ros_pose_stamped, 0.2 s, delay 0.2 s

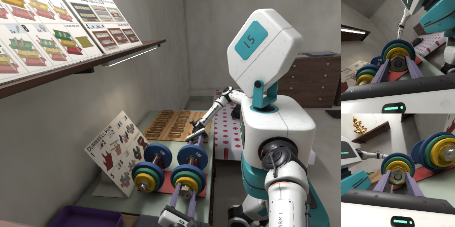R 368 -90 99, -1 100 0, 84 1 -53, 53. L 363 187 100, 2 -100 0, -85 -2 -53, 57. Base. Camera 220 764 695, 26 -88 -40, -97 -24 -10
right_pose: {position: {x: 0.3677, y: -0.0899, z: 0.0986}, orientation: {x: -0.618, y: -0.344, z: -0.338, w: 0.621}}
right_gripper: {position: 0.0527}
left_pose: {position: {x: 0.3627, y: 0.1870, z: 0.1001}, orientation: {x: 0.348, y: -0.615, z: 0.622, w: 0.337}}
left_gripper: {position: 0.0568}
base: {forward: 0.0000, left: 0.0000, turn_left: 0.000}

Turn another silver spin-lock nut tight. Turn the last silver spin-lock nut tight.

right_pose: {position: {x: 0.3675, y: -0.0921, z: 0.0985}, orientation: {x: -0.447, y: -0.546, z: -0.544, w: 0.455}}
right_gripper: {position: 0.0565}
left_pose: {position: {x: 0.3623, y: 0.1888, z: 0.0999}, orientation: {x: 0.549, y: -0.447, z: 0.455, w: 0.540}}
left_gripper: {position: 0.0573}
base: {forward: -0.0001, left: 0.0000, turn_left: 0.000}
